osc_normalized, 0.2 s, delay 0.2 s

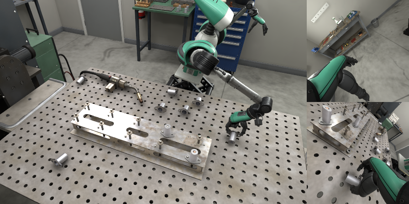R 351 -548 77, 9 -2 -100, -99 4 -9, 32, tips 15 14 124, 15 79 126, 6 43 74, -10 40 66, -21 39 60. L 367 469 226, 0 0 -100, -100 0 0, 96, tips 15 12 123, 21 -106 124, 4 -106 125, -13 -107 122, -28 -104 102. Base. Camera 254 -1409 916, -30 71 -64, 92 39 0

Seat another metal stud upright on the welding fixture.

[0.000, -0.002, -0.103, -0.004, -0.009, 0.000, 0.43, -0.003, 0.022, 0.000, 0.000, -0.026, 0.000, 0.000, 0.000, 0.000, 0.000, 0.000, 0.000, 0.000, 0.000, 0.000, 0.000, 0.000, 0.000, 0.000, 0.000, 0.000, -1.00, 0.000, 0.000, 0.000, 0.000, 0.000, 0.000, 0.000, 0.000, 0.000, 0.000, 0.000, 0.000, 0.000, 0.000, 0.000, 0.000, 0.000, 0.000]
